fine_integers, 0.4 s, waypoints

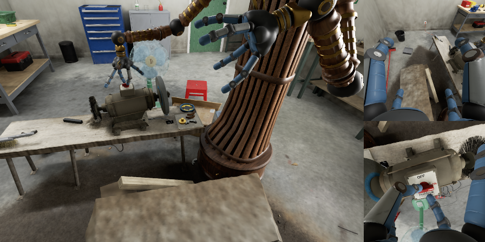R 618 -590 762, 0 -1 -100, 15 -99 1, 22, tips 0 -21 179, 146 0 158, 0 21 179, -146 0 158. L 641 195 1146, 66 -56 -50, -13 -74 66, 195, tips 0 110 179, 110 0 179, 0 -110 179, -110 0 179. Base. Camera 1064 562 1313, -51 -61 -60, -78 63 2
61796,-59027,76165,31277,2351,-5,2210,0,-2091,17908,14609,7,15751,17,2079,17874,-14566,13,15761,64129,19479,114606,22291,1822,9191,19540,0,10968,17886,10978,-1,17882,-1,-10977,17882,-10976,-1,17882,0,0,0

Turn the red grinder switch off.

61811,-59066,74961,31262,2348,40,2197,0,-2089,17928,14558,8,15708,13,2108,17890,-14641,12,15790,64134,19467,114603,22287,1819,9195,19540,0,10968,17886,10978,-1,17882,-1,-10977,17882,-10976,-1,17882,3,2,-1
